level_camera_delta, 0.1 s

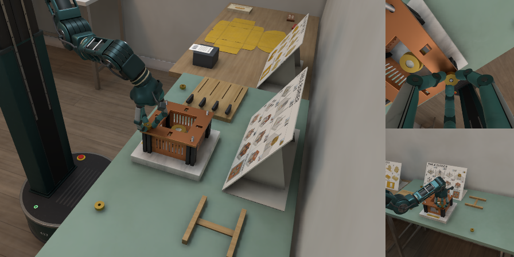R -105 628 809, 0 100 0, -100 0 -5, 20, tips 0 -17 151, 18 11 152, -14 8 152. Base. Camera 768, 3 62 78, 100 -5 0

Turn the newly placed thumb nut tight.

R497498500500500500485t500512494i483490491m517492491 B500500500
